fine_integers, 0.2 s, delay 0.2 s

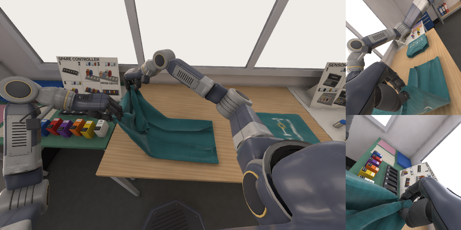R 637 3 1066, 15 22 -96, 54 80 27, 1, tips 15 44 122, 20 60 126, 3 59 125, -13 55 122, -27 55 109. L 453 83 1088, -2 -34 -94, 7 94 -34, 0, tips 14 -44 122, 16 -59 125, 4 -58 125, -13 -51 121, -28 -53 109. Base. Camera 109 -25 1454, 62 -21 -76, -32 -95 0
63727,250,106591,8868,28996,4019,59,1539,4412,12154,1986,6008,12559,339,5933,12534,-1311,5480,12230,-2748,5510,10905,45251,8263,108844,-1088,-30846,5376,0,1385,-4389,12207,1606,-5876,12546,376,-5800,12513,-1270,-5131,12111,-2759,-5321,10929,0,0,0

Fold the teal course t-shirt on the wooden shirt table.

62759,-2593,106648,8868,28968,4190,0,1991,7275,10534,1972,3811,11633,427,4868,12067,-1278,5365,12151,-2740,5505,10906,44084,4919,109038,-1084,-30837,5407,0,1984,-7460,10412,2009,-3566,11542,460,-4674,11989,-1272,-5179,12157,-2750,-5318,10930,1,-5,1
